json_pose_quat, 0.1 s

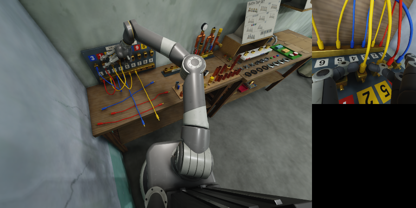R 739 339 176, 15 49 -86, -42 81 40, 23, tips 0 -26 157, 30 115 165, 0 21 159, -30 115 165. Base. Camera 11 149 691, 56 -6 -83, -11 -99 0
{"arm": {"position": [0.739, 0.339, 0.176], "rotation": [0.126, -0.192, 0.944, 0.236], "gripper": 0.023, "thumb": [0.000, -0.026, 0.157], "index": [0.030, 0.115, 0.165], "middle": [0.000, 0.021, 0.159], "ring": [-0.030, 0.115, 0.165]}, "base": [0.000, 0.000, 0.000]}

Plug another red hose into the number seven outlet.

{"arm": {"position": [0.731, 0.336, 0.179], "rotation": [0.126, -0.193, 0.944, 0.237], "gripper": 0.031, "thumb": [0.000, -0.030, 0.159], "index": [0.030, 0.123, 0.158], "middle": [0.000, 0.024, 0.160], "ring": [-0.030, 0.123, 0.158]}}
